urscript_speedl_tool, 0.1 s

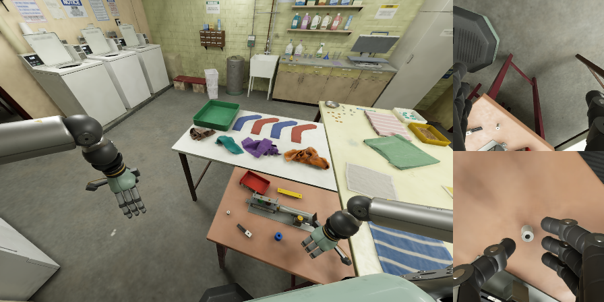R 376 749 193, -5 100 -3, -90 -6 -44, 29, tips 0 -24 145, 23 23 147, 0 22 146, -23 22 147. L -351 524 309, 0 100 1, -41 -1 91, 126, tips 0 76 145, 23 -74 147, 0 -74 147, -23 -74 147. Base. Camera 1656, 0 69 73, 100 0 0

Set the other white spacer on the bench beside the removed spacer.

speedl(in_tool([-0.004, 0.004, 0.059, 0.00, 0.00, 0.00]), a=5) # right
rq_move(197) # right
set_thumb([0.000, 0.000, 0.000]) # right
set_index([0.000, 0.000, 0.000]) # right
set_middle([0.000, 0.000, 0.000]) # right
set_ring([0.000, 0.000, 0.000]) # right
speedl(in_tool([0.000, 0.000, 0.000, 0.00, 0.00, 0.00]), a=5) # left
rq_move(0) # left
set_thumb([0.000, 0.000, 0.000]) # left
set_index([0.000, 0.000, 0.000]) # left
set_middle([0.000, 0.000, 0.000]) # left
set_ring([0.000, 0.000, 0.000]) # left
set_base([0.000, 0.000, 0.00])
